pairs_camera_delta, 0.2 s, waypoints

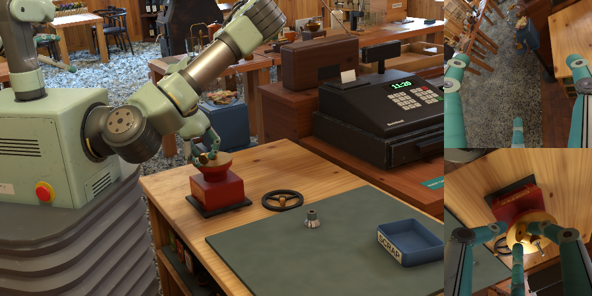R -57 24 1450, 21 79 57, 41 -60 69, 35, tips 0 -27 146, 21 13 145, -22 12 145. L -483 -245 1543, 60 17 78, 73 29 -62, 142, tips 0 82 147, 71 -41 147, -71 -41 147. Base. Camera 1590, -10 -93 -36

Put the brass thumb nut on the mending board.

R: position x=+1 y=+9 z=+3 rotation rx=+0.1 ry=+0.0 rz=+0.0 grip=+8 thumb thumb_x=+0 thumb_y=-3 thumb_z=+1 index index_x=+4 index_y=+3 index_z=+2 middle middle_x=-4 middle_y=+2 middle_z=+2 | L: position x=+0 y=+0 z=+0 | base forward=+0 left=+0 turn_left=+0.0
